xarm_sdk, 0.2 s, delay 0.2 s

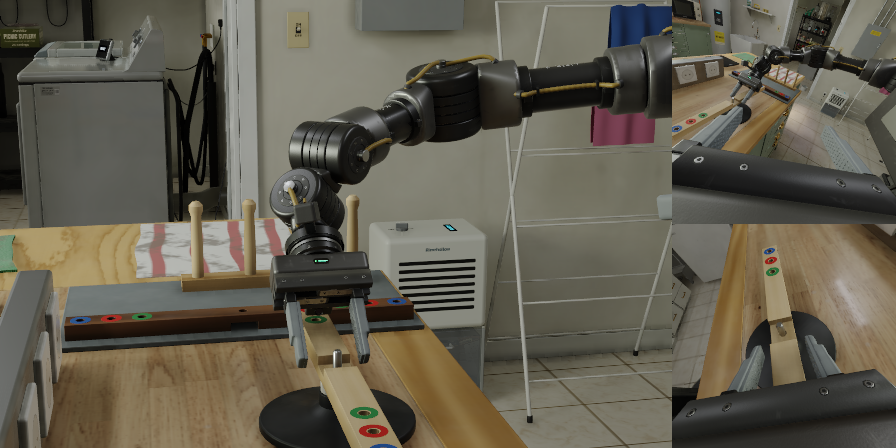R 683 -97 982, 10 78 -62, 99 -13 0, 58. L 423 188 1199, 23 -94 -24, -97 -25 4, 110. Camera 1012 909 1389, -30 -92 -24, -95 31 0
right.set_servo_cartesian([683.1, -97.0, 981.7, 179.9, -52.0, 82.8])
right.set_gripper_position(446)
left.set_servo_cartesian([422.9, 187.8, 1199.1, 169.9, -75.8, -65.6])
left.set_gripper_position(850)

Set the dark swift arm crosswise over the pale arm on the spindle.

right.set_servo_cartesian([683.6, -103.0, 1028.5, 180.0, -52.0, 80.5])
left.set_servo_cartesian([422.7, 187.8, 1199.2, 170.0, -75.8, -65.6])
